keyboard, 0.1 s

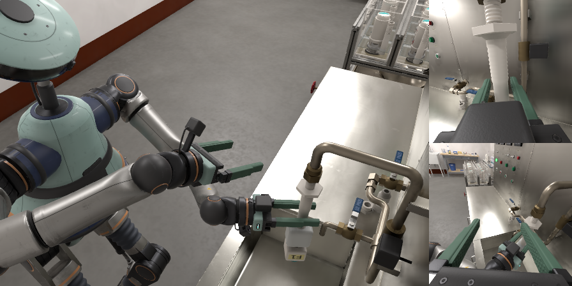R 60 541 600, 72 36 60, 64 0 -77, 80. L 231 703 578, 100 1 -4, -4 0 -100, 38. Camera 1150, 0 65 76, 100 -1 0

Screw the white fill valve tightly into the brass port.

L> s3 e9
